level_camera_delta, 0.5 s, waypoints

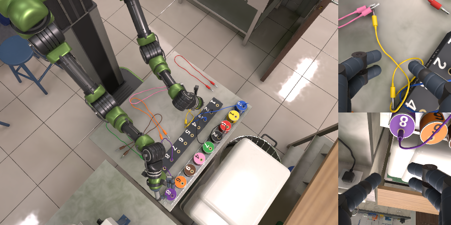R 0 1148 29, 39 85 -36, 44 17 88, 36, tips 0 -27 146, 12 26 147, -12 26 146. L 132 1224 503, -2 90 44, 97 12 -19, 36, tips 0 28 145, 12 -26 147, -12 -26 147. Base. Camera 1369, 1 94 33, 100 -1 0

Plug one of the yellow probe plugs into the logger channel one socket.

R500500500t500500500i500500500m500500500 L447606596553514513499t500500500i500500500m500500500 B500500500
